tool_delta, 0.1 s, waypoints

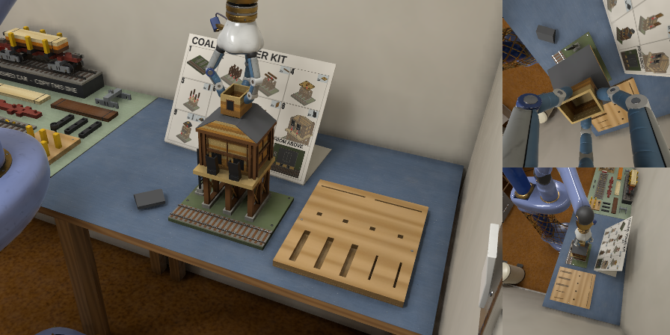R -20 463 963, -3 100 -4, 99 4 10, 44, tips 0 -32 146, 23 13 146, -27 15 146. Base. Camera 733, 1 56 83, 100 -1 0

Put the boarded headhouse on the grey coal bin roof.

R500500504500500501484t500508498i500499500m508492497 B500500500
